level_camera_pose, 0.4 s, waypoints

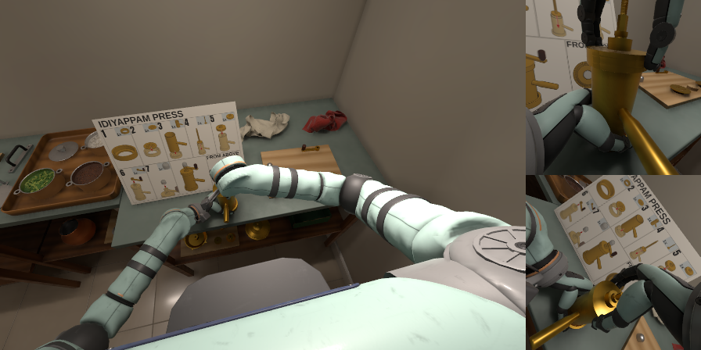R -122 537 317, 2 100 1, -54 0 84, 58, tips 12 2 104, 20 73 105, 5 73 105. L -109 645 315, 77 64 8, 10 1 -99, 53, tips 13 -8 105, 21 -70 105, 6 -78 105. Base. Head -13 54. Camera 662, 0 83 56, 100 -1 0
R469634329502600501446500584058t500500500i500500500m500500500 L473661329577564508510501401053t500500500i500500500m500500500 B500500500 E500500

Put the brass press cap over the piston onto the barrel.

R469634330503600499517500598043t504514500i500497500m500495499 L473662329576564508510500401039t500473495i498506500m499516497
